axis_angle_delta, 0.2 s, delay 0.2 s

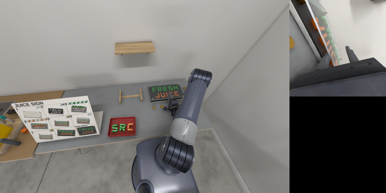R 510 -148 69, 100 0 -5, 5 0 100, 52. Base. Head -8 52. Camera 16 142 749, 61 -8 -79, -14 -99 0

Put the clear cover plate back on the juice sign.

position: -0.1 0.0 0.5; rotation: -0.06 -1.00 0.01 3.3; gripper: 6.8
base: 0.0 0.0 0.0
head: 0.1 0.0
